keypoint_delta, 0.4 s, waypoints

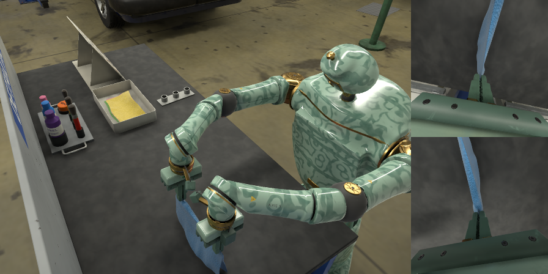R -70 758 614, -5 100 -3, -84 -5 -53, 3. L 37 759 443, -2 100 -2, 85 3 53, 3. Base. Camera 885, 0 65 76, 100 0 0

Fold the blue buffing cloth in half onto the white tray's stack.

R505442510485500491478495487 L504442508487501491480496486 B500500500
